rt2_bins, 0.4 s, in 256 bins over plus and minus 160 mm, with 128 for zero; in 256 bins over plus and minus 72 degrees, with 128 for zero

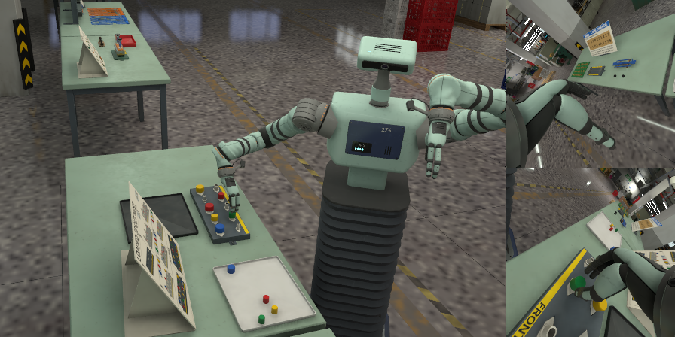R 189 -474 71, 0 -1 -100, 86 50 0, 30, tips 13 16 105, 18 59 106, 3 59 106. L 523 120 484, 0 0 -100, -100 0 0, 81, tips 13 10 103, 18 -89 104, 3 -90 105. Base. Camera 1806 -103 1056, -88 -16 -44, -20 98 4

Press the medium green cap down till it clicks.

0 115 120 124 128 128 128 152 128 129 128 128 128 128 128 128 128 128 128 128 128 128 128 0 128 128 128 128 128 128 128 128 128 128 128 128
